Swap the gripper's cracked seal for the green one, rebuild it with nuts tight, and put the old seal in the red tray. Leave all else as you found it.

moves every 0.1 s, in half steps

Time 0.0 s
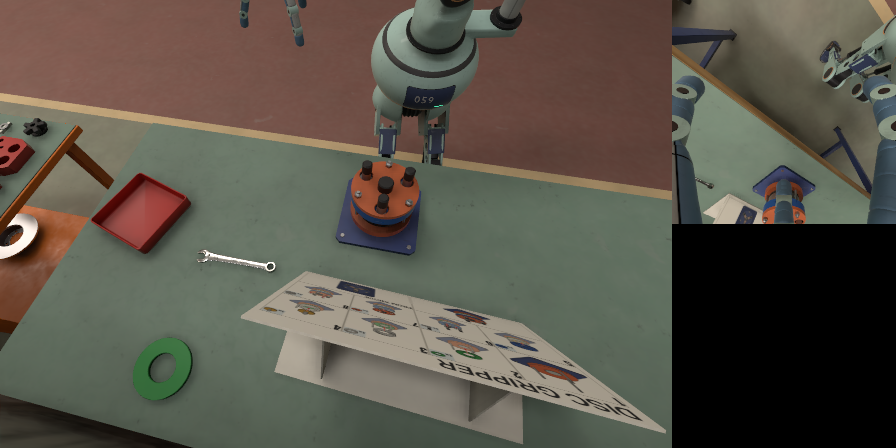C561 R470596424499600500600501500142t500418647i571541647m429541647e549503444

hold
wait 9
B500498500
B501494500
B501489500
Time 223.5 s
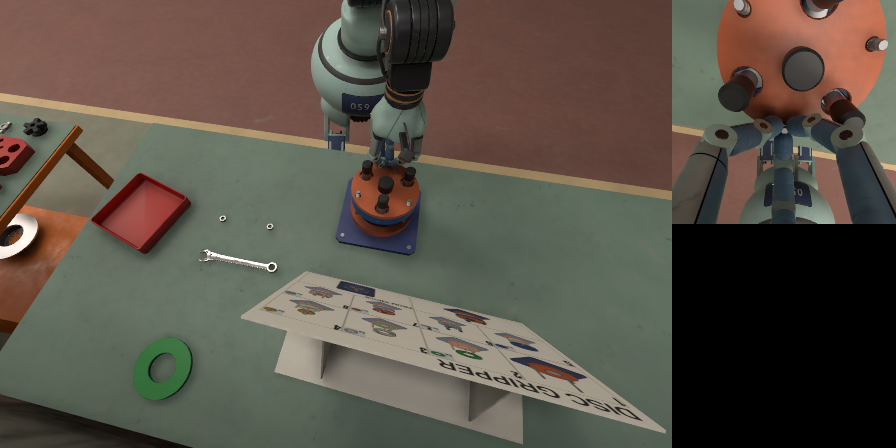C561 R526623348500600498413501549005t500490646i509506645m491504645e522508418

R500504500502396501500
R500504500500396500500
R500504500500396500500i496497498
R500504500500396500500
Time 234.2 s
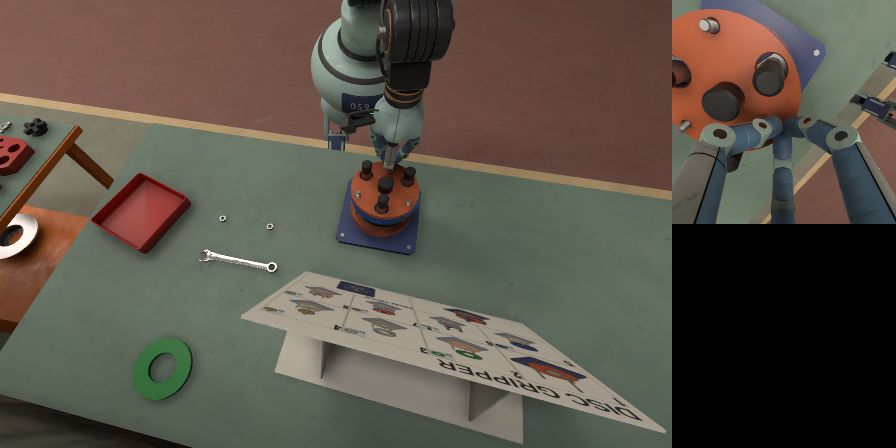C561 R526622348500600499519501598003t500490645i507504645m492503645e522508418

R502508501t500494501i506504501m495504501
Rt500493502i508505502m493505502
Rt500494501i509505502m492506502
Rt500496501i506503501
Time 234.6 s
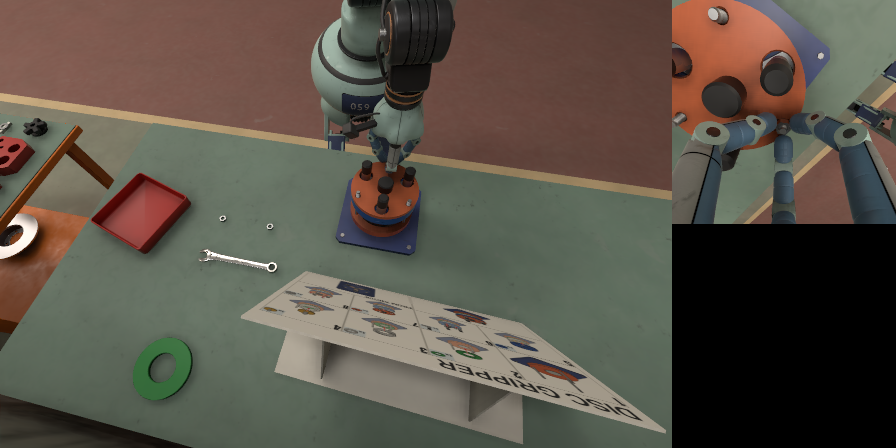C561 R526623348500600499514501599017t500483647i514508647m486508646e522508418

R500500500500500500500t500499500i502501500m498501500
hold
Rt500501500i499500500m501499500
Rm501500500
hold
R500498500500524500500
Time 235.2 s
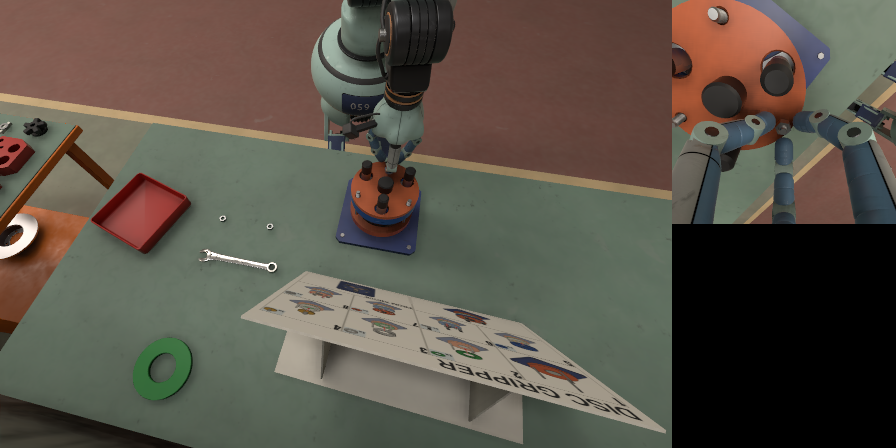C561 R526623348500600499514501599020t500482647i516509647m485509646e522508418

R500496500500566500500
R500496500500594500500
R500498500500604500500
R500500500500604500500
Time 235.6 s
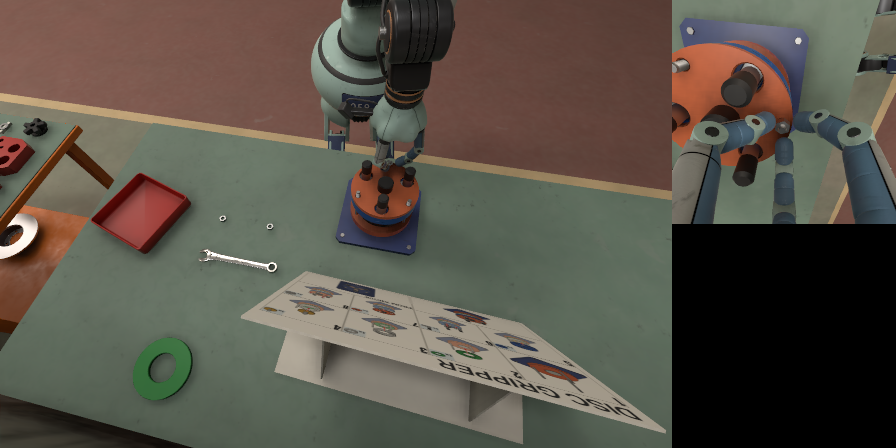C561 R526623348500600499569501573020t500483647i515509647m485509646e522508418

R500500500500604500500
R500500500500604500500
R500500500500604500500
R501500498500604500500
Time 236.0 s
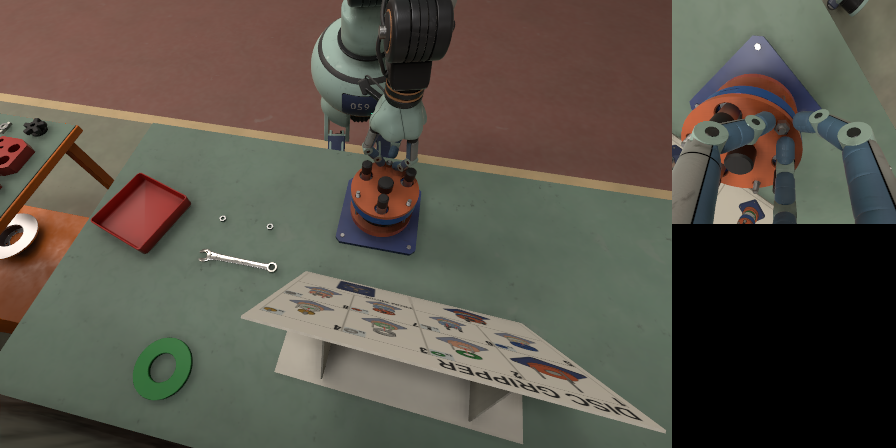C561 R526622348500600499600500504019t500483647i515509647m487509646e522508418

R501500498500606500500m498499501
R500502500500606500500
R500500500500604500500m499500500
R500500500500602500500
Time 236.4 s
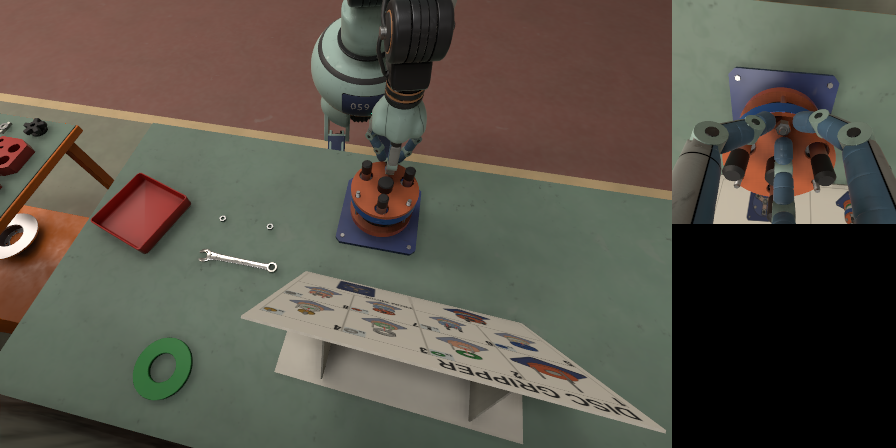C561 R526623348500600499579499439019t500482647i515509647m485508647e522508418

R500500500500604500500
R500500500501604498500
R500500500501606498500
R498500499500606500500
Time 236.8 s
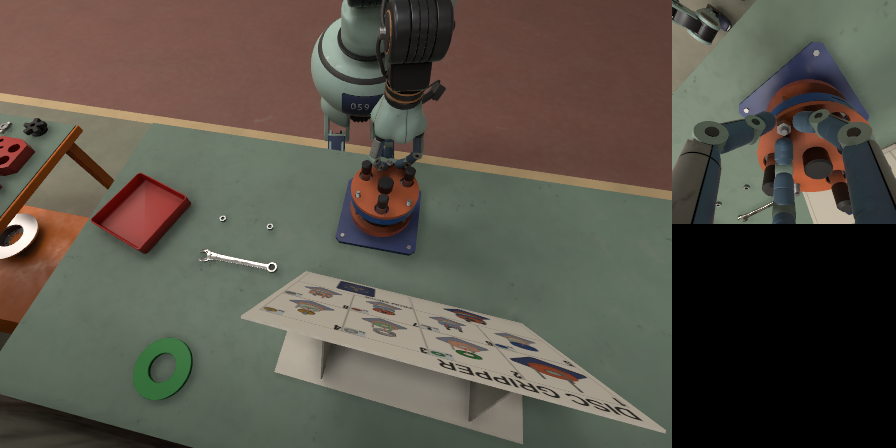C561 R526622348500600499504499400019t500482647i515509647m486509646e522508418

R498500499500604500500
R498500499500604500500m498500501
R500502500500606500500
R501502498500604500500
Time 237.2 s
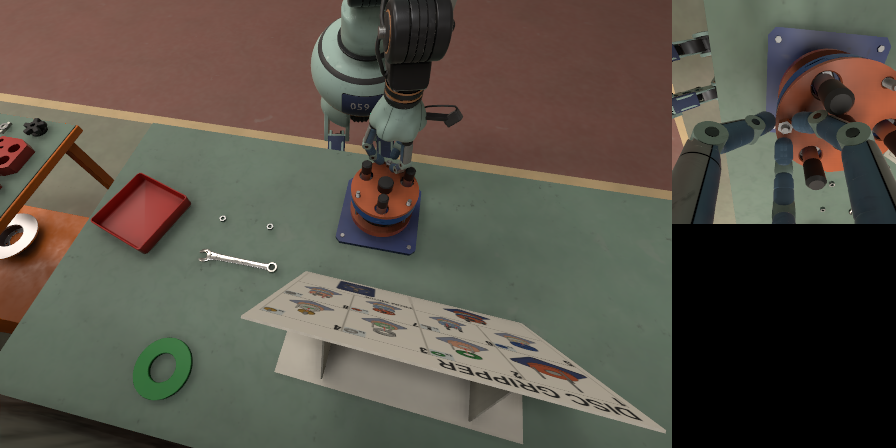C561 R526623348500600499431499427019t500482647i515509646m484509647e522508418

R500500500500604500500
R500500500500604500500
R500500500500604500500
R500500500500604500500
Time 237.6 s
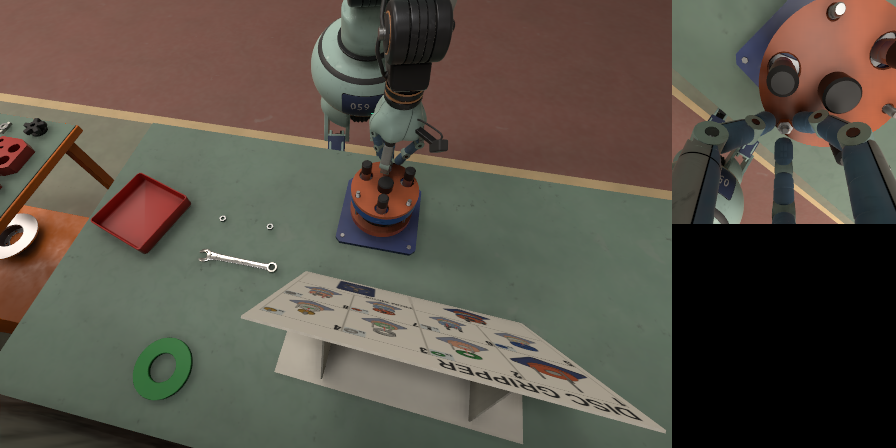C561 R526623348500600499400500496019t500482647i515509647m484509647e522508418

R500500500500604500500
R500500500500604500500
R500500500500604500500
R499500502500604500500
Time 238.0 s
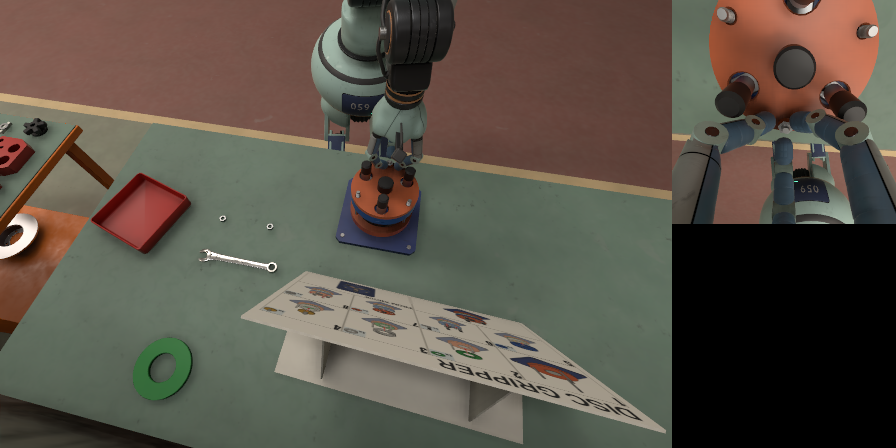C561 R526622348500600499420501560018t500482647i514506646m484509647e522508418

R497500501500606500500
R500500500500582500500
R500502500500540500500
R500504500t500505500i496497500m505498500
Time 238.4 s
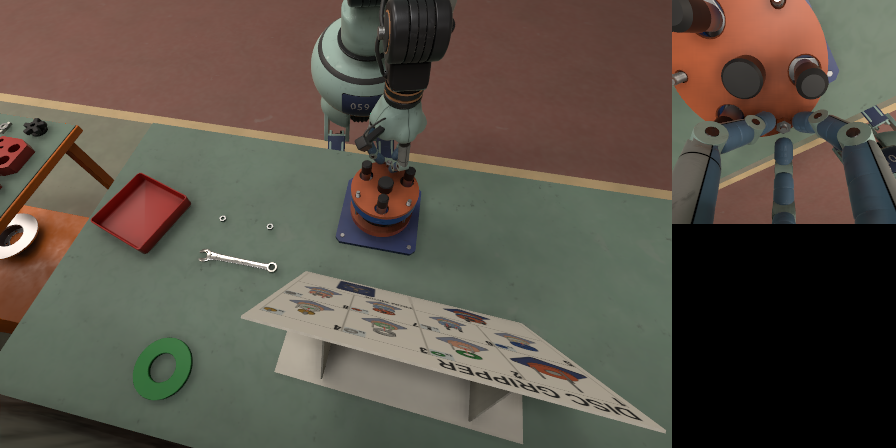C561 R526623348500600499474501597019t500482647i515509647m484509647e522508418

hold
Rt500505500i496497500m505497500
Rt500500499i495497500m505497500
Rt500502499i498499499m502499499
Rt500506497i494497496m505497496
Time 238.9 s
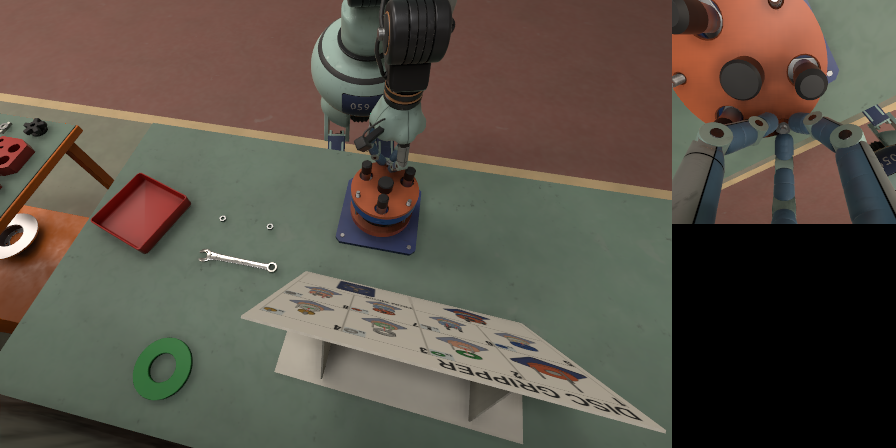C561 R526623348500600499475501597012t500485647i512507648m489507648e522508418

Rt500508497i493496495m506496495
hold
R500500500500476500500i494496497m505496498
R500500500500436500500
R502500501500406500500
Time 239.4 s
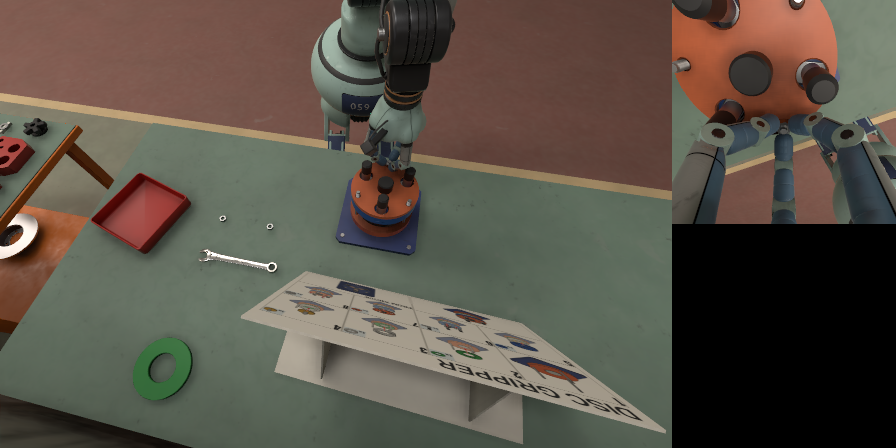C561 R526623348500600499461501592010t500487647i511507646m489506646e522508418

R502500501500398500500
R500502500500396500500t500505498i495494497m506499497
R500502500500396500500
R500502500500396500500
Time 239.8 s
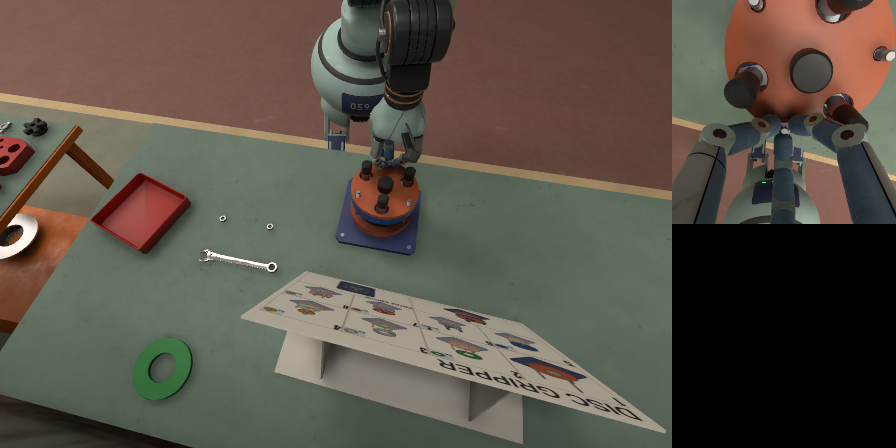C561 R526623348500600499405500531008t500488646i511507646m490505646e522508418

R500502500500396500500
R500502500500396500500
R500502500500394500500
R500502500500396500500
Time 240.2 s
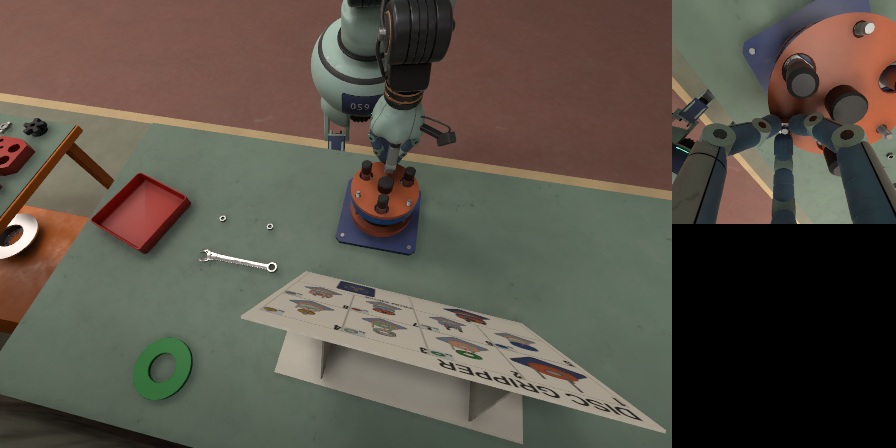C561 R526623348500600499411499454008t500488646i511507646m490505646e522508418

R502502501500396500500
R502502501500396500500t500503498m507499497
R500502500500396500500
R500502500502396501500
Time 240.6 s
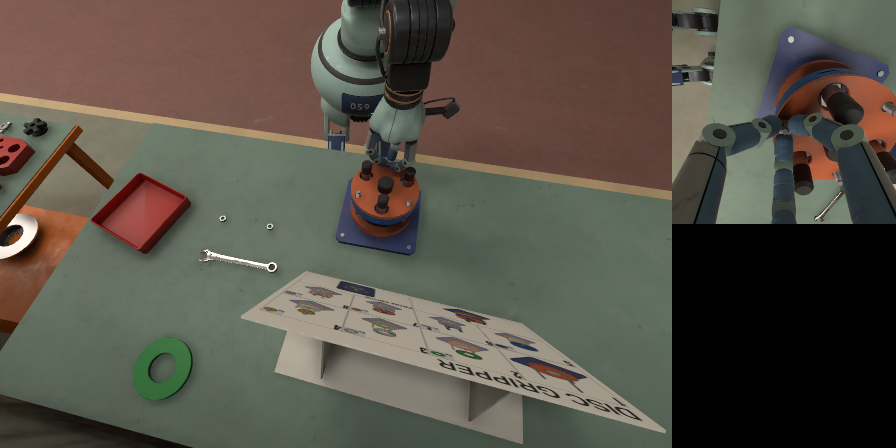C561 R526623348500600498469499405008t500489646i510507646m489506646e522508418

R502502501502396501500
R502502501500396500500
R502502501500394500500t500503499i495493497m508499497
R502502501500396500500
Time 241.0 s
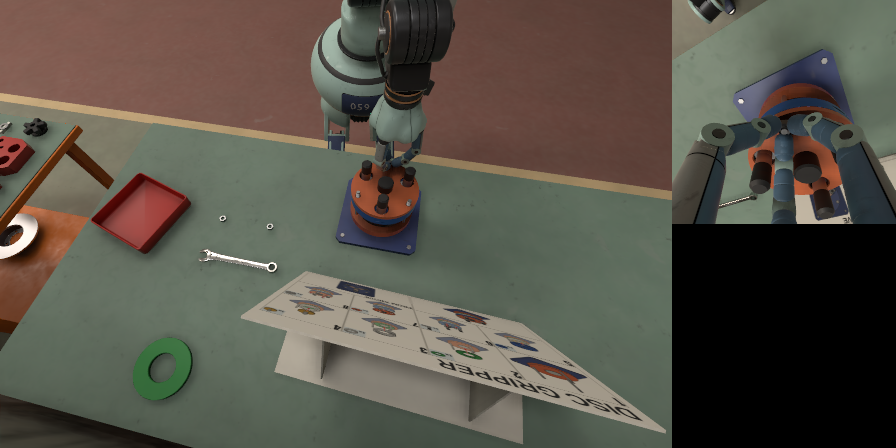C561 R526623347500600499546499411008t500488646i510506646m490506646e522508418

R502502501500396500500
R501502503500396500500
R501504503502396501500i496496497m507499497
R499504502502396501500
